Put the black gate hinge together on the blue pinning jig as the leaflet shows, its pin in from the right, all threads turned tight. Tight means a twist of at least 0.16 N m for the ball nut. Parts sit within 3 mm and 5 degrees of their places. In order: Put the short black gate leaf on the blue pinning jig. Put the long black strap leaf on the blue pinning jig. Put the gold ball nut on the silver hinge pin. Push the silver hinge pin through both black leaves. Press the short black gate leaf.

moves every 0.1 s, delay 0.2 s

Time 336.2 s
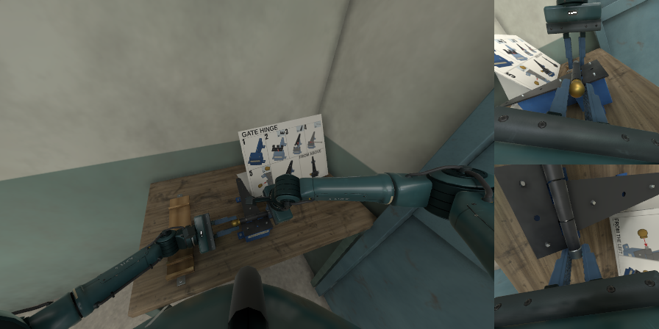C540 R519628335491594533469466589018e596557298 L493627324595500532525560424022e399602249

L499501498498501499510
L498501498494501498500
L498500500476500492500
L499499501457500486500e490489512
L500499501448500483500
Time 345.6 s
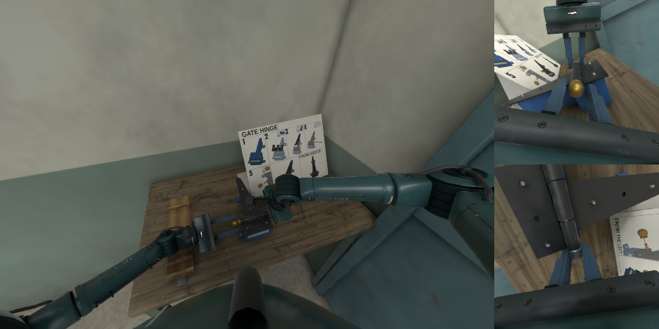C540 R519628335491594533470466589018e596557298 L493627324595500532526557422032e399601250

L499500501446500482500
L499500500446500481500e492488514
L500500500447500481500
L499500501447500482500
L499500500446500482500
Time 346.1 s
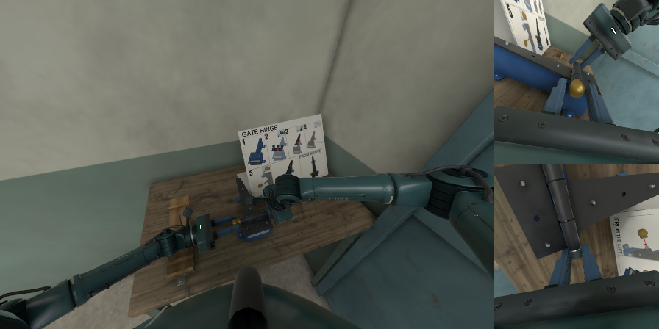C540 R519628335491594533470466589018e596557298 L493627324595500532530468410032e395596256

L500500500446500482500
L500500500450500483481
L499500500470500490500
L499500500494500498500
L499500500521500507500e501502498
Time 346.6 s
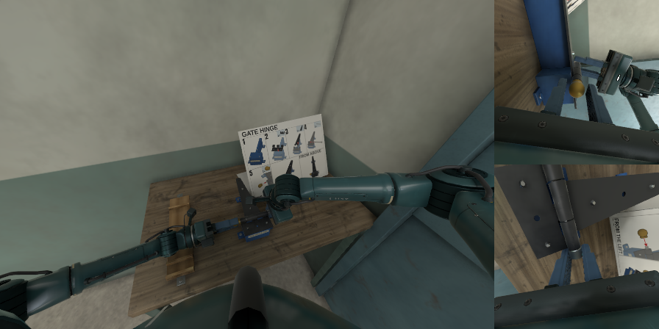C540 R519628335491594533470466589018e596557298 L493627324595500532507402479027e392591262

L500500500542500514500
L500500500552500518500
L499500500554500518500
L499500500554500518500
L499500500554500518500
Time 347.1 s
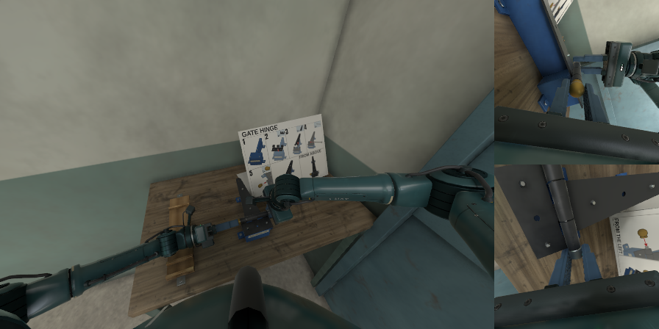C540 R519628335491594533470466589018e596557298 L493627324595501532520421442022e393593259

L500500500554500518500e506510490
L500500500553501518500
L499500499553501518500
L499501499550501516500
L499501499532501510500
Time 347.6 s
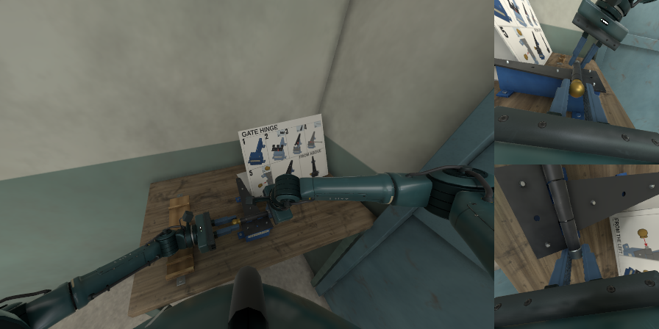C540 R519628335491594533470466589018e596557298 L493626324595501532532514406022e396599253

L499501499512500504500
hold
hold
L499501500498501499510
L499501500493501498500
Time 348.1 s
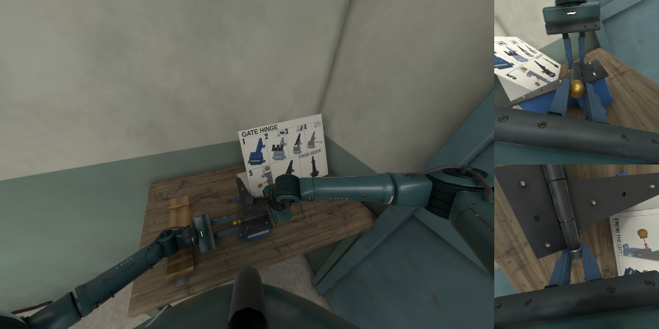C540 R519628335491594533469466589018e596557298 L493626324595500532525561425022e399602249

L500499500476500492500
L500499500457500486500
L500500500448500483500e490487513
L499500501446500482500
L499500501446500482500
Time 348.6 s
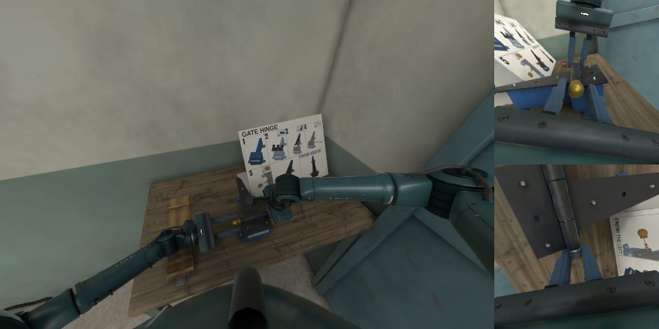C540 R519628335491594533470466589018e596557298 L493626324595500531530530409032e398600251

L499500500446500482500
L499500500446500482500
L499500500446500482500e494487514
L500500501447500482500
L500500501451500484482
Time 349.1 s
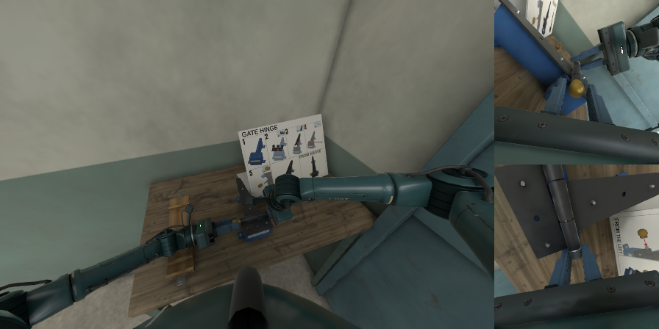C540 R519628335491594533470466589018e596557298 L493626324595500531523432430032e394594258

L499500500469500490500
L499500500494500498500
L500500499522500507500
L500500499543500514500
L500500499552500517500
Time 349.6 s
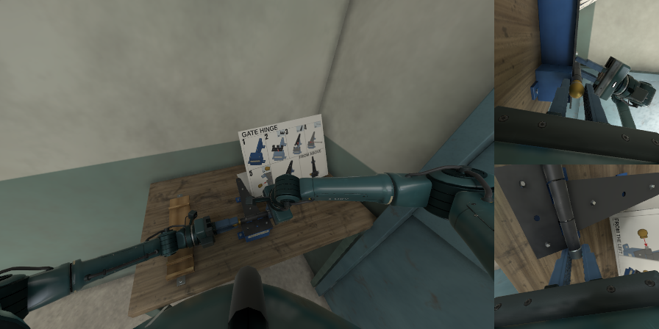C540 R519628335491594533470466589018e596557298 L493627324595500532505401487022e392590263

L500501499554500518490e504510490
L500501499554500518500
L499501499554500518500
L499501500553501518500
L499501500553501518500
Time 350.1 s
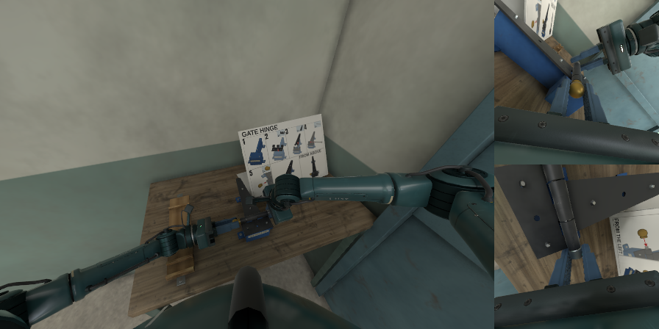C540 R519628335491594533469466589018e596557298 L493626324595501532529453416022e394595257

L499501500553501518500
L499501499550500516500e509509489
L499501500532500510500
L499501500
L499501500502500501500
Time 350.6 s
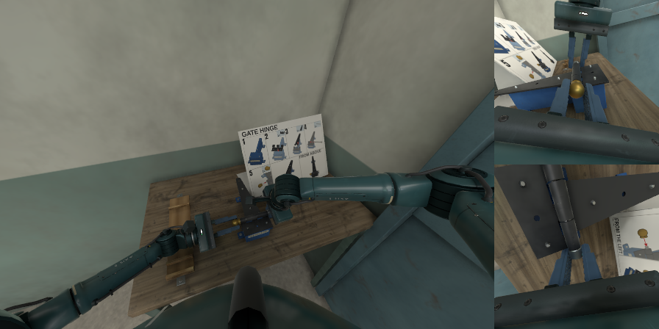C540 R519628335491594533470466589018e596557298 L493626324595500532528550418022e398601250

hold
L499501500499500500510
L499501500498500500500
L498501500494500498500
L499499500476500492500
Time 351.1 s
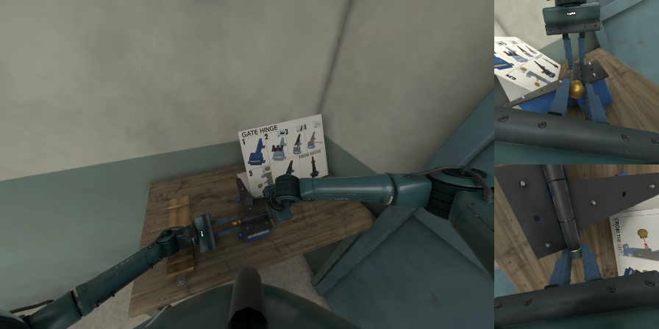C540 R519628335491594533470466589018e596557298 L493627324595500532525560424024e399602250

L499499500457500485500
L500499500449500482500
L499500501447500482500
L499500501446500482500
L499500500446500482500e492487515
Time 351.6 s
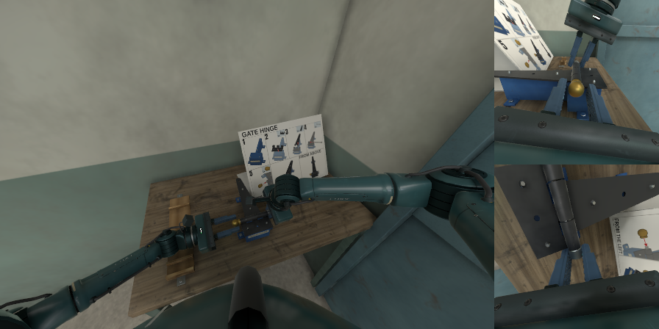C540 R519628335491594533470466589018e596557298 L493627324595500532532509406032e397599253

L500500500446500482500
L499500500447500482500
L500500500447500482500
L500500500450500483482
L499500500470500490500
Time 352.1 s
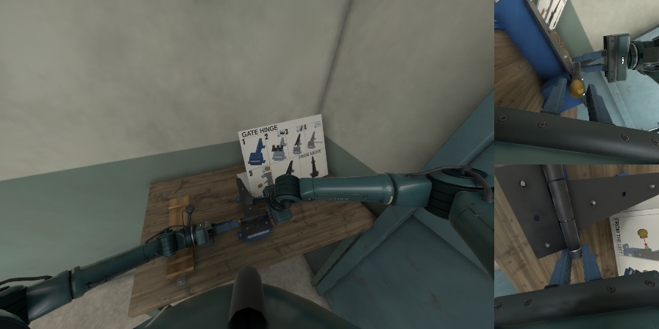C540 R519628335491594533470466589018e596557298 L493627324595500532519419445032e393593259

L499500500494500498500
L500500500522500507500
L500500500542500514500e503507493
L500500500552500517500
L500500500554500518500
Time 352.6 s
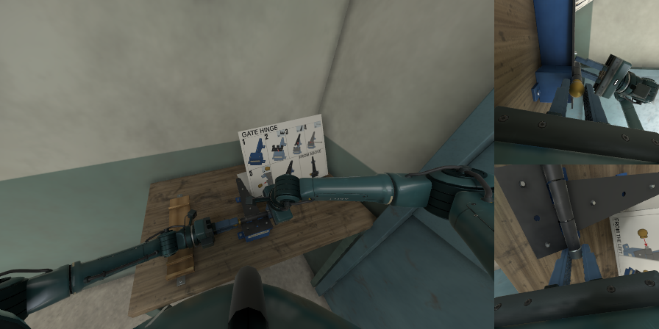C540 R519628335491594533470466589018e596557298 L493627324595501532509404475023e392591261

L500500500554500518500
L500500500554500518500
L500500500553500518500
L500500500553501518500e507510490
L499500500554501518500
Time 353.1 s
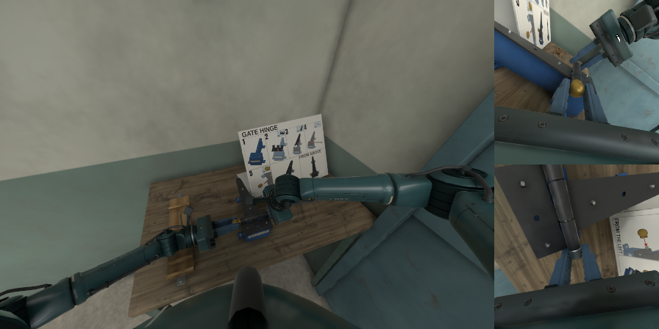C540 R519628335491594533470466589018e596557298 L493627324595501532531473409022e395597255

L499501499550501516500
L499501499531500510500
L499501499512500504500
hold
hold
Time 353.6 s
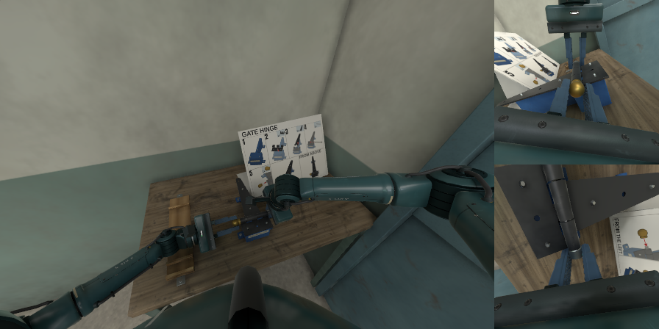C540 R519628335491594533469466589018e596557298 L493626324595500532526558423022e399602249

L500501500498500499510
L500501500494500498500
L500500500476500492500e493493509
L499499501457500486500
L499499501448500482500
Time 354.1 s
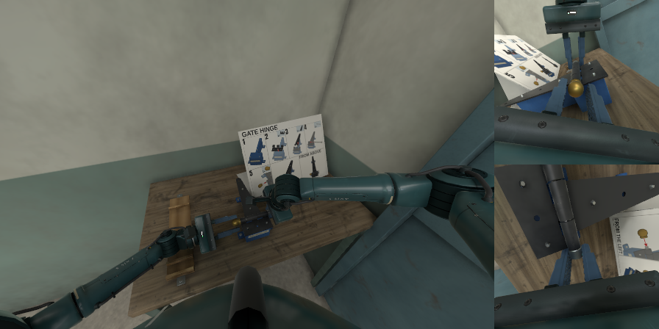C540 R519628335491594533470466589018e596557298 L494627324595500532526558422033e400602249

L499500500447500482500
L500500500446500482500
L499500500446500482500
L500500500446500482500e494487514
L499500501447500482500
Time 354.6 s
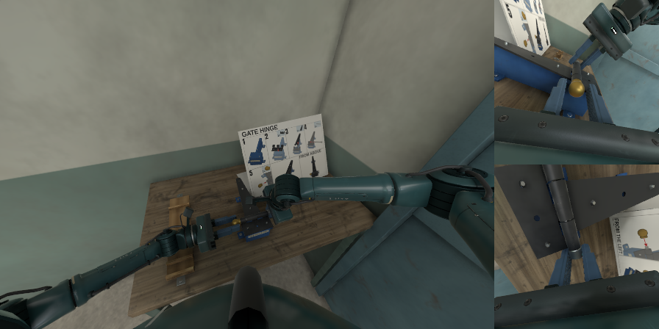C540 R519628335491594533470466589018e596557298 L494626324595501532530468410032e395597256

L499500501447500482500
L499500500450500483481
L499500500469500490500
L500500500494500498500
L500500500522500507500
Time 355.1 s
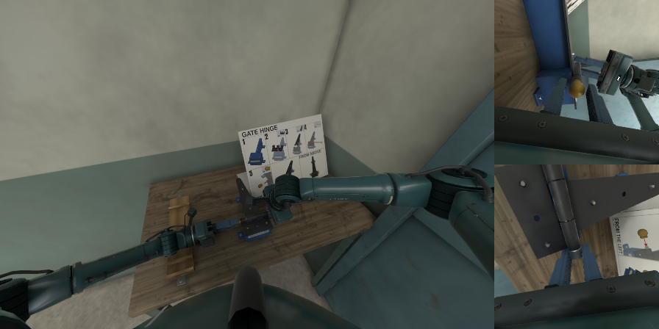C540 R519628335491594533470466589018e596557298 L493627324595501532508402479029e392591262

L500500500542500514500e503508492
L500500500552500517500
L500500500554500518500
L500500500554500518500
L500501500554501518500
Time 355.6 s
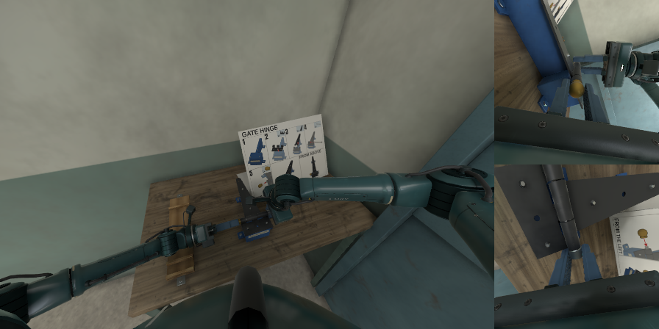C540 R519628335491594533470466589018e596557298 L493627324595501532520421442022e393593259

L500501500554501518500e507510490
L500501500553500517500
L500501500553500517500
L500501500550500517500
L500501500532500511500
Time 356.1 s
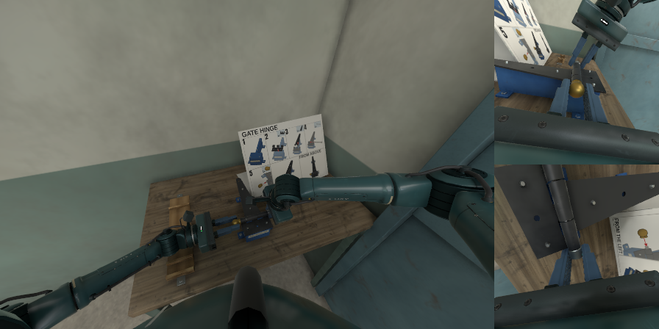C540 R519628335491594533470466589018e596557298 L494626324595500532532513406022e397599253

hold
hold
hold
L499501500498500500510
L499501500494500498500
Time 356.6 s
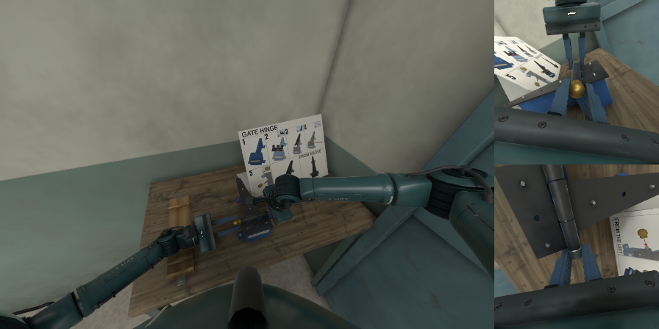C540 R519628335491594533470466589018e596557298 L494626324595500532525560424022e400602249

L499500500478500492500e493493508
L499500500460500486500
L499499500451500484500
L500499500449500483500
L500499500449500483500
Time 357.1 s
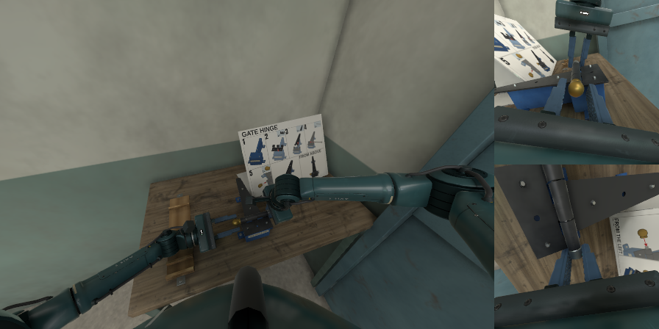C540 R519628335491594533470466589018e596557298 L493627324595500532530531410032e397600252

L499500501449500483500
L499500500450500483500
L499501500453500484482
L500500500471500490500
L500500501494500498500
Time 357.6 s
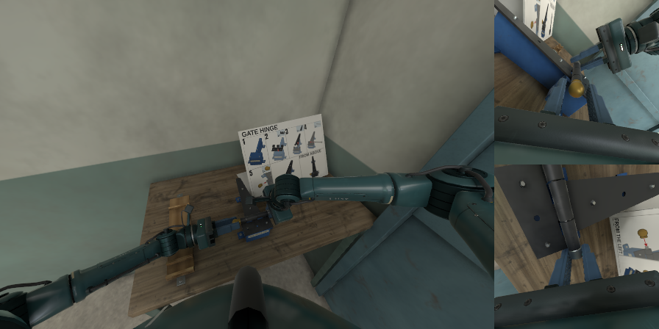C540 R519628335491594533470466589018e596557298 L493626324595501532526438426032e394595257

L499500500521500507500e501502498
L499500500540500513500
L499500500549500516500
L500500499551500517490
L500500499551501517500
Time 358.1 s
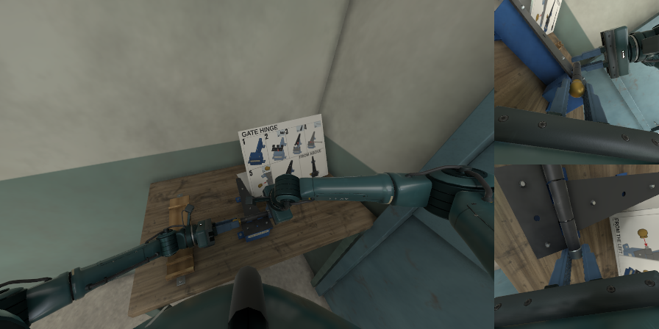C540 R519628335491594533470466589018e596557298 L493626324595501532526441423022e394595258

L499500499551501517500
L499501499551501517500e508510490
L500501499547500515500
L500501499530500510500
L500502499512500504500
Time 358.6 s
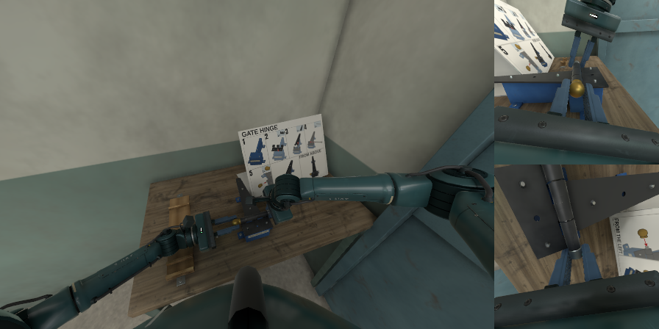C540 R519628335491594533470466589018e596557298 L493626324595501532530535411022e398600251

hold
hold
L499500500500500500500
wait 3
L500501500499500500510
L500501500495500499500
L500501500481500494500
